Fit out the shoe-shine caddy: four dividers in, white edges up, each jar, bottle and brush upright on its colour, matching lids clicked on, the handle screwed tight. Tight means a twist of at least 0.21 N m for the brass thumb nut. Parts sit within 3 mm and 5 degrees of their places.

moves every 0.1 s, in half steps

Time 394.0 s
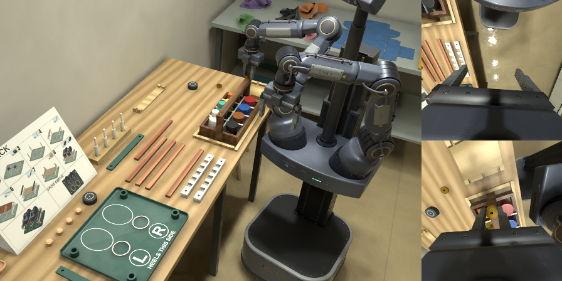C539 R556757685500600500572500430026e626681655 L569718546500600500582500443110e646672548

R500498500500610500500
R502498501502612501500
R502498501502614501500
R502498501500612500500
R502498501500612500500
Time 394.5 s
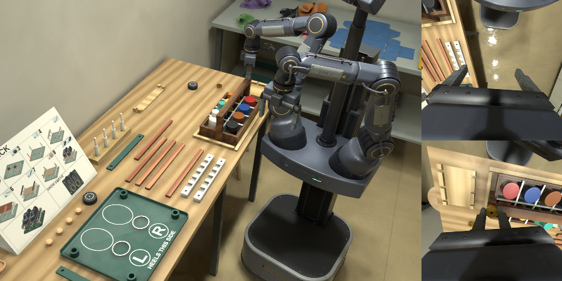C539 R556757685500600500475500403025e613671639 L569718546500600500582500443110e646672548

R503498500500612500500
R503498500500612500500
R501498498500614500500
R501498498500612500500
R501498498500610500500
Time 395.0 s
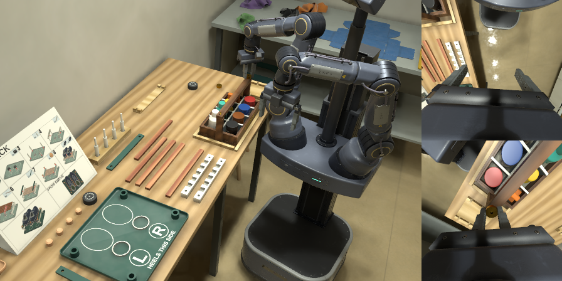C539 R556757685500600500403500476025e599667628 L569718546500600500582500443110e646672548

R501498498500612500500
R501498498500612500500
R501498498500606500500
R500498500500582500500
R502500501500462500500
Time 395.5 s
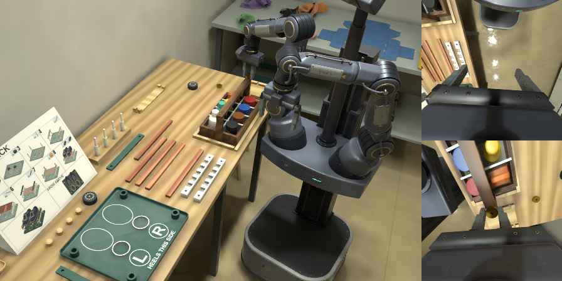C539 R556757685500600500424500565027e589666622 L569718546500600500582500443110e646672548

hold
hold
hold
hold
R503498503500508500500
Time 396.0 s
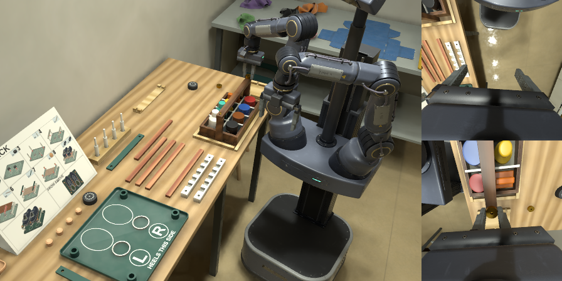C539 R556758685500600500409500541025e592666624 L569718546500600500582500443110e646672548

R503498503500516500500
R502498501500514500500
hold
hold
R502498501502502501519
hold
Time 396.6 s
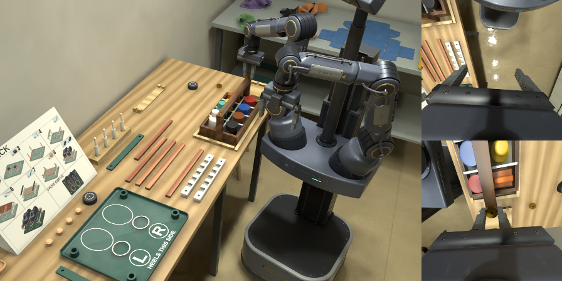C539 R556758685500600500411500547025e592666624 L569718546500600500582500443110e646672548

hold
hold
R503500500
hold
R503496500
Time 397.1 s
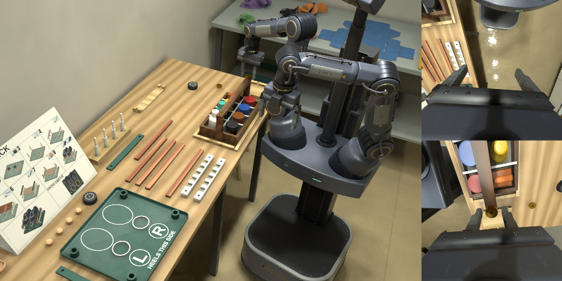C539 R556757685500600500412500547044e592666624 L568718546500600500582500443110e646672548

R499474504500498500500
R491456513500494500503
R472470536500476500500
R450498562498452499500
R435534576498426499500
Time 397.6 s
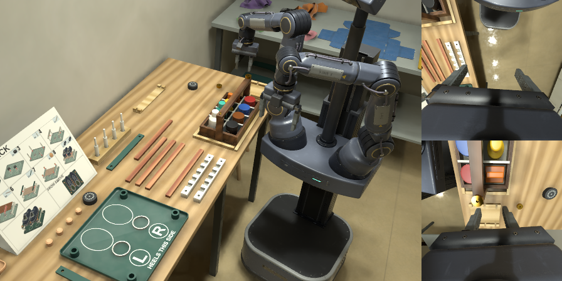C539 R548753695500600500403500523047e587666630 L569718546500600500582500443110e646672548

R427558585500404500500
R429572584502396501500
R430580582502392501500
R441588573502396501500e373560560
R451596561502400501500e403562562
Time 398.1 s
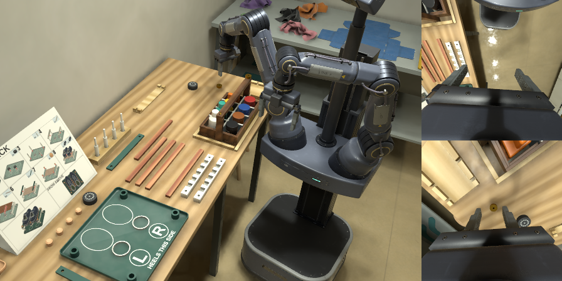C539 R529774716501600500426500433047e553676649 L568718546500600500582500443110e646672548

R471588541502416501500
R486568520502440501500
R498534506500470503500
R503510503
hold
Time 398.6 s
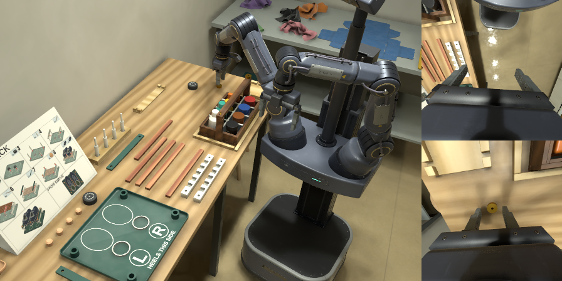C539 R526787720500600500456499410047e543684658 L569718546500600500582500443110e646672548

hold
R498510499501500498500
R496522499
R497528500
R499526502
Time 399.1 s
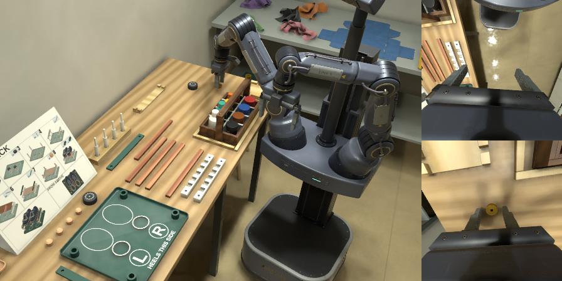C539 R525791720500600500456500410047e541686659 L568718546500600500582500443110e646672548

R500518500
R501510498500500500460
R503506500502500501460
R503504500502500501460
hold
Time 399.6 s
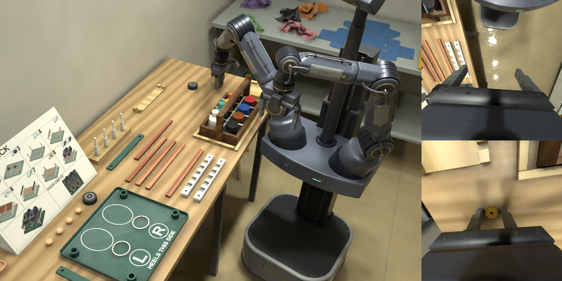C539 R525794720500600501456501410035e540687660 L568718546500600500582500443110e646672548

R503498500499500502460
R502498501499500502472
hold
R501498498
hold
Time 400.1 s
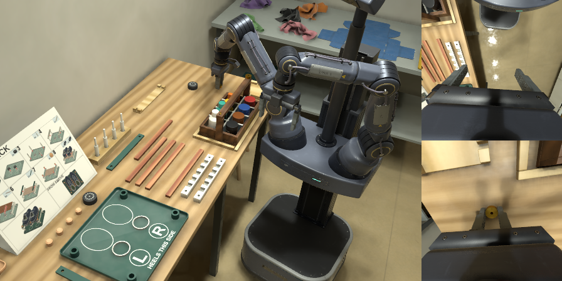C539 R525794720500600500456500410027e540687660 L568718546500600500582500443110e646672548

hold
hold
R502474494
R503450481500496500500
R502438452500468500500
R500438419498438499500
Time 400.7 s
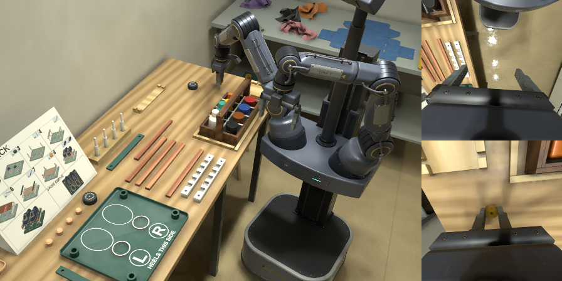C539 R525786715499600500465500406027e546681655 L568718546500600500582500443110e646672548

R500444401500418497500
R500454395501406498500
R501460393500402500500
R500460392498402499500
R499460389498400499500
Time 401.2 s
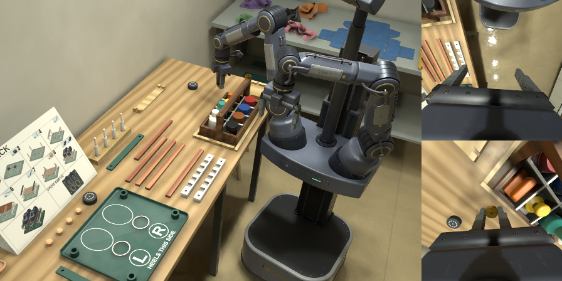C539 R525773687500600501548501412027e571668642 L568718546500600500582500443110e646672548

R500460392498400499500
R501460393498402499500
R501460391498400499500
R500460392500402500500e560502509
R501460391497400500500e547506516
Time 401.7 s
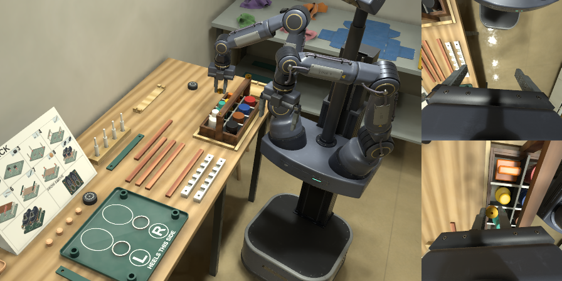C539 R524763657500600501599500488027e592667642 L568718546500600500582500443110e646672548

R501460391498402499500
R499460389498400499500
R500460392498402499500
R500462392497404500500
R499470389497402500500
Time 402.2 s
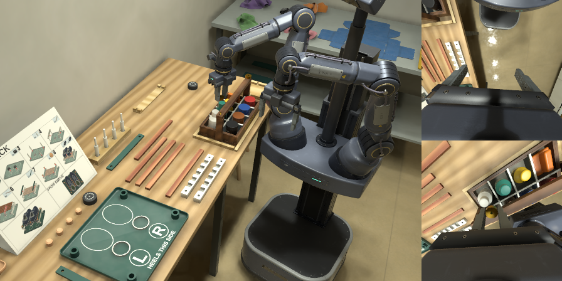C539 R524752628499600501569500572027e595669651 L568718546500600500582500443110e646672548

R500482395498408499500e451502514
R501504425498428499500e456498502
R502520457498450499500
R501518483497474500500
R501508496499492502500
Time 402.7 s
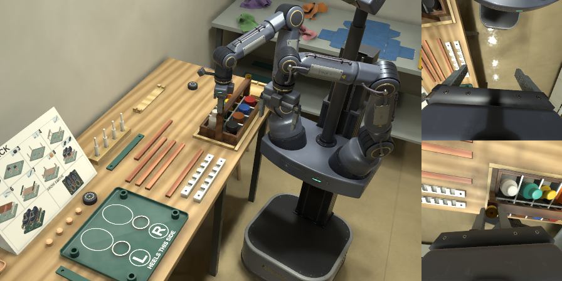C539 R524753611500600500517500599027e585669653 L568718546500600500582500443110e646672548

hold
hold
hold
R504506501
R506512502500500497500
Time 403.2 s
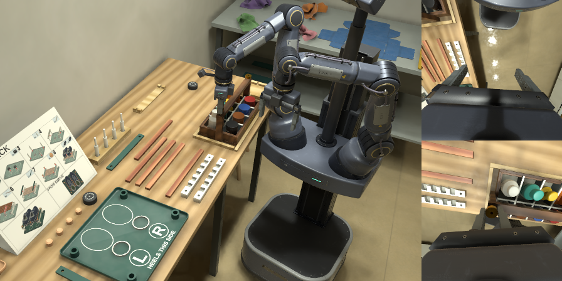C539 R524755611500600500516500599027e585669653 L568718546500600500582500443110e646672548

R506514502
R504512501500500500500
R504510501
R502504501
hold
hold
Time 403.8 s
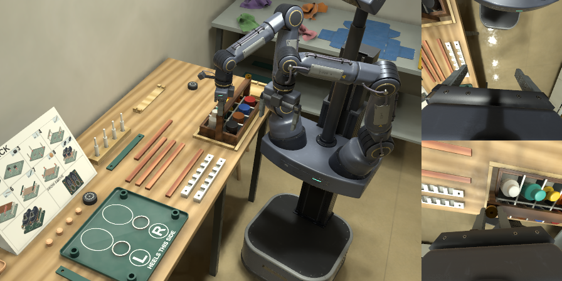C539 R524757611500600500516500599025e584669653 L569718546500600500582500443110e646672548

R500500500500520500500
R500500500500544503500
R502500501500574503500
R502500501500602500500
R502500501498614499500
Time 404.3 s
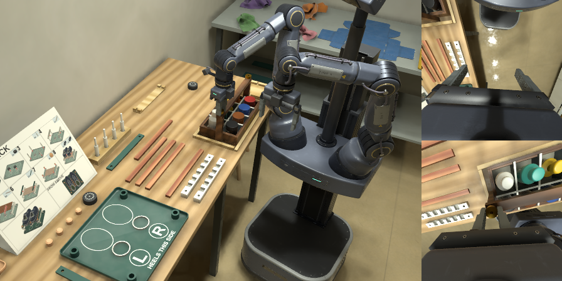C539 R524757611500600500564500577025e585669651 L569718546500600500582500443110e646672548

R502500501500614500500e507494480
R502500501500616500500
R502500501500616500500
R502500501500616500500
R502502501500618500500
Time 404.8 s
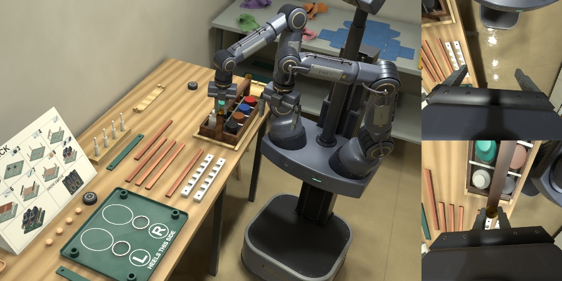C539 R524757611500600501598500479025e587668647 L568718546500600500582500443110e646672548

R503502500499616502500e509496477
R503502500499616502500
R503502500500614500500
R503502500500616500500e508496472
R503502500499614502500
